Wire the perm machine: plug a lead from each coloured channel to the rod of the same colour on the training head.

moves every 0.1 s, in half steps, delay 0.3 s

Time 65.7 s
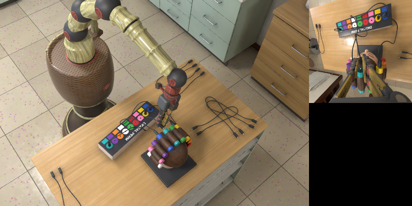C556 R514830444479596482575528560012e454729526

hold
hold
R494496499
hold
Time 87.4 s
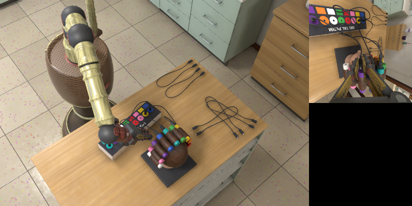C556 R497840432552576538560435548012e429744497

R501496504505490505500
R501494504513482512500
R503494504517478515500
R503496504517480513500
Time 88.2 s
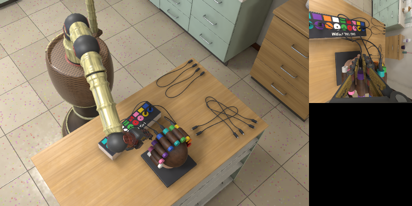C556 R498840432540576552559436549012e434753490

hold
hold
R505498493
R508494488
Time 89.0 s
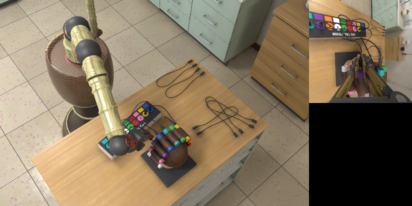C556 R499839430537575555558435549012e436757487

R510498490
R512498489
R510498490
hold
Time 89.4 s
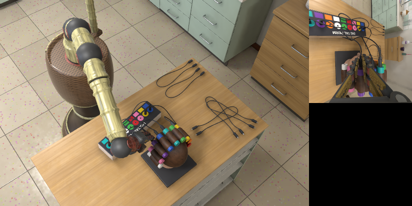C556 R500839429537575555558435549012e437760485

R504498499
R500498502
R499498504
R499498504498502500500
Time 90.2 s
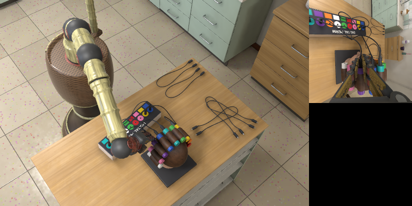C556 R501839428537575555558435549012e437761485

R504496497
R502498502498502500510
R500498502498502500509
hold
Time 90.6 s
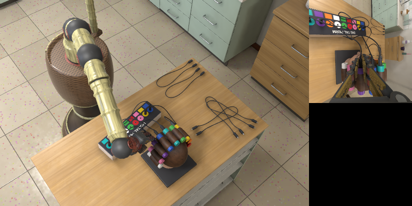C556 R501839428537575555558435549012e437761485

hold
hold
hold
hold
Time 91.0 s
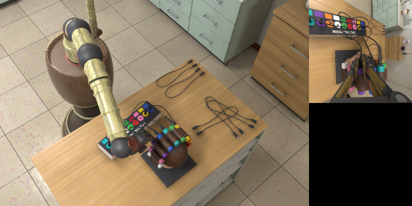C556 R501839428537575555558436549012e437761485

hold
R501490504
R484462501500500498500
R468428504498498498500
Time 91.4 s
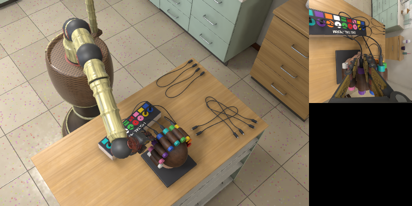C556 R500840428537575555559436549021e437760485

R483404538498494498500
R516406580498490500500
R551428614502486502500
R568452627505482503500
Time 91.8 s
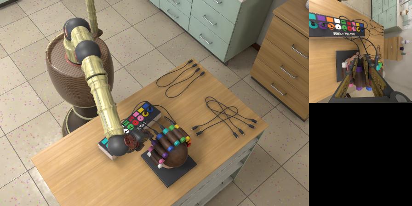C556 R498833427537575554558435550021e435756486

R575476630507478503500
R574482628507476503500
R572486628505474503500
R573488630502474502500
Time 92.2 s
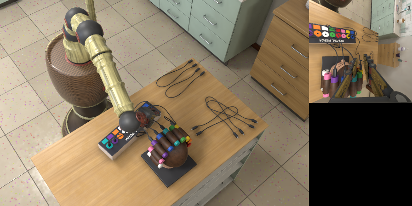C556 R505819447532575557554436554021e438742499

R575492632496472501500
R575494632489470498500
R575496630483466495500
R574498626478464492500
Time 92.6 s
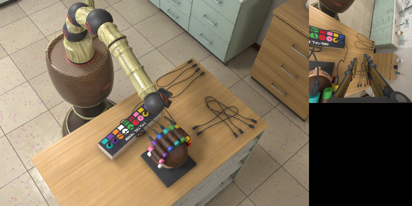C556 R522816475519574564544435562021e447737511

R574498624475464489500
R571502622475462485500
R571506621472460483500
R570508619472458481500
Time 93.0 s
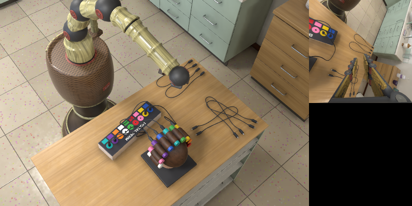C556 R538816500506582557525444579021e455731526

R570516619472458481500
R570524617472456481503
R568534615474456481500
R567544611476456480500
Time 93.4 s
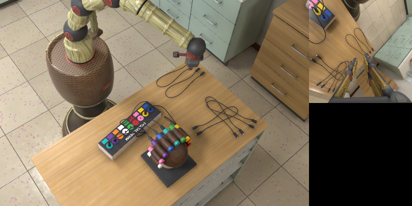C556 R551818522502590543498457590021e460727542

R561562604478456480500
R556582595478458484500
R546604579479462488500
R537620562482466491500
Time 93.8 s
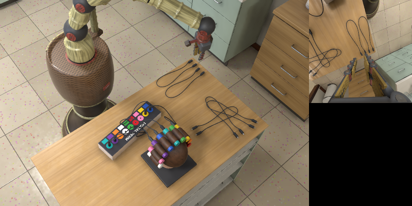C556 R568827548503597524461479590024e466728556

R525634546485468495500
R522638538487472496500
R516638529489476498500
R511634522492480500500
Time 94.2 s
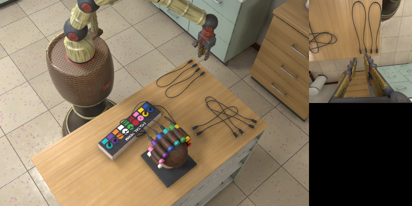C556 R577849564505599511438494578024e476736566

R502606510494488501500
R496572503498494500500
R495532497
R495510495
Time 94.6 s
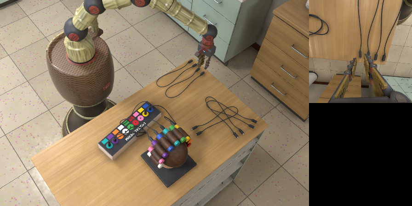C556 R581877570503600505425499566024e487750571

hold
hold
Re502518500
hold
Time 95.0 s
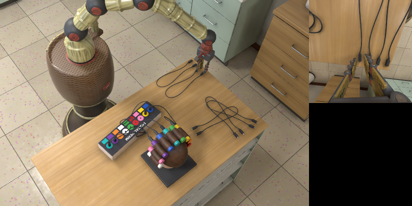C556 R581884570503600504424500565024e490756571

hold
hold
hold
hold
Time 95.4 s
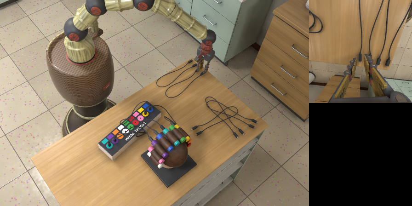C556 R581884570503600504424500565024e490756571

R495496497
R493496495
hold
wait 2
R497512496500504500500
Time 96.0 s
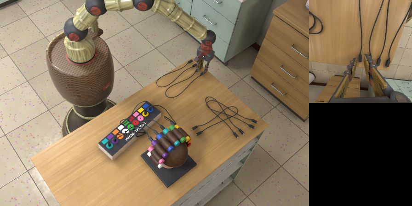C556 R581884569503600504424500565024e490756571

R495528493500508500500
R493534495
R498522498500502498476
R498512500
R496506501
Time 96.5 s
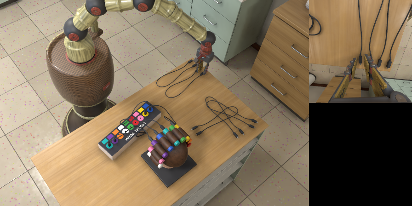C556 R580887569503600504426499567024e491758571

hold
hold
hold
hold
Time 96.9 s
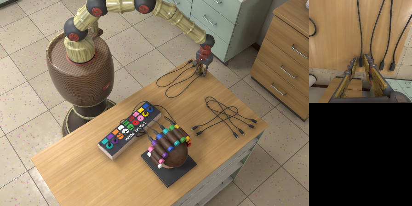C556 R580891569504600504427500568022e492760571

hold
hold
R494466499502504502500
R483436497505508503500
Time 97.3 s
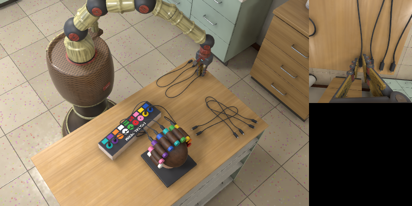C556 R580891569504600504427500568012e492760571

R448414494514524507500
R404418488523538514500
R377430486533552520500
R368442483538560525500
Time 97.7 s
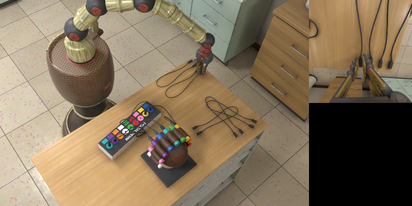C556 R580886568503600505429498570012e490756570

R369456485543566530500
R373460486545570534500
R377464486550576535500
R380466483552578535500
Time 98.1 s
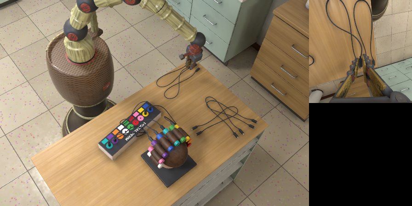C556 R558872566497597524457477587012e476741563

R385468476554580534500
R392470470556582534500
R401474463557584531500
R408478457557586531500
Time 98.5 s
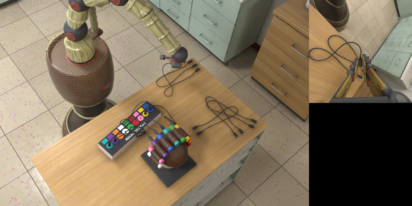C556 R533865564499583556511444582012e463734552

R417482449559588529500
R422484444560588525500
R428488437561588520500
R433490430561588519500e428530433
